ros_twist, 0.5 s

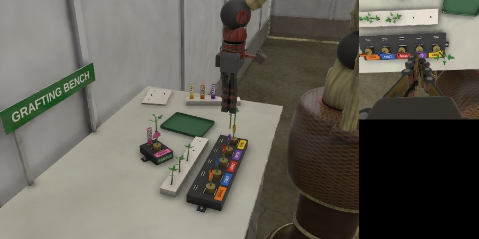R 276 386 199, 0 1 -100, 30 -95 -1, 1. Base. Camera -208 1210 669, 56 -68 -48, -77 -63 -1

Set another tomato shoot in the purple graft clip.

twist: {linear: {x: 0.002, y: 0.000, z: -0.035}, angular: {x: 0.00, y: 0.00, z: 0.00}}
gripper: {position: 0.000}
cmd_vel: {linear: {x: 0.000, y: 0.000}, angular: {z: 0.000}}
